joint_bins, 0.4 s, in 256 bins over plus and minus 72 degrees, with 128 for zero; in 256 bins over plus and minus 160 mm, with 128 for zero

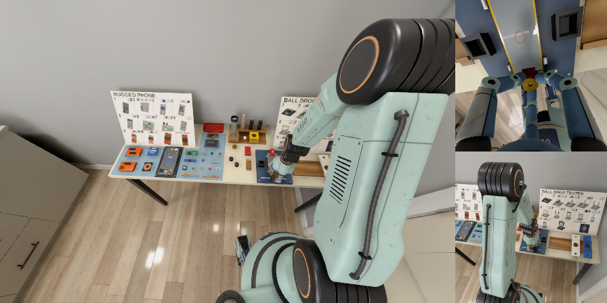R joints 12 29 132 8 12 122, 328 -77 53, 0 0 -100, -78 -62 0, 21, tips 0 -18 146, 14 8 145, -17 12 146. Torso joints 286. Base. Camera 42 201 744, 54 -6 -84, -11 -99 0

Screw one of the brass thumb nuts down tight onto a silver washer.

128 128 128 129 128 160 3 128 128 128 133 126 132 127 127 128 128 128 128 128
